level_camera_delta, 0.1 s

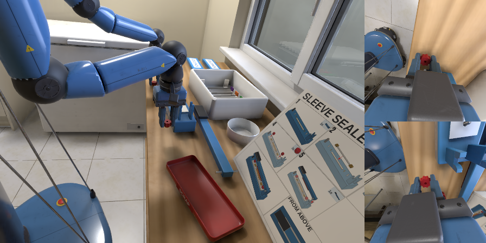R -5 397 599, 0 100 0, 95 0 32, 27. L -94 454 1040, 0 100 0, 97 0 25, 27. Base. Camera 1255, 6 54 84, 99 -11 0

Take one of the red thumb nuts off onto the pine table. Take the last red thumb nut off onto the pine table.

R498541496500507500473 L500503500500500500474 B500500500
